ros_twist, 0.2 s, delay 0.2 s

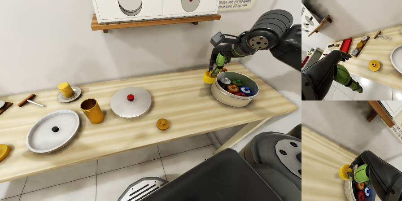R 357 -448 153, 4 -2 -100, 91 -41 4, 3, tips 15 33 124, 16 58 125, 7 45 63, -10 42 56, -22 42 51. L 383 424 196, 3 1 -100, -89 -46 -3, 96, tips 15 12 123, 21 -106 124, 4 -106 125, -13 -107 122, -28 -104 102. Base. Camera 90 -34 451, 59 -29 -75, -44 -90 0

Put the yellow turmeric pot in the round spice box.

right_twist: {linear: {x: -0.111, y: -0.154, z: -0.029}, angular: {x: 0.00, y: -0.01, z: -0.09}}
right_gripper: {position: 0.000}
right_thumb: {thumb_x: 0.000, thumb_y: 0.000, thumb_z: 0.000}
right_index: {index_x: 0.000, index_y: 0.000, index_z: 0.000}
right_middle: {middle_x: 0.000, middle_y: 0.000, middle_z: 0.000}
right_ring: {ring_x: 0.000, ring_y: 0.000, ring_z: 0.000}
right_little: {little_x: 0.000, little_y: 0.000, little_z: 0.000}
left_twist: {linear: {x: -0.002, y: -0.001, z: 0.001}, angular: {x: 0.00, y: 0.00, z: 0.00}}
left_gripper: {position: 0.096}
left_thumb: {thumb_x: 0.000, thumb_y: 0.000, thumb_z: 0.000}
left_index: {index_x: 0.000, index_y: 0.000, index_z: 0.000}
left_middle: {middle_x: 0.000, middle_y: 0.000, middle_z: 0.000}
left_ring: {ring_x: 0.000, ring_y: 0.000, ring_z: 0.000}
left_little: {little_x: 0.000, little_y: 0.000, little_z: 0.000}
cmd_vel: {linear: {x: 0.000, y: 0.000}, angular: {z: 0.00}}
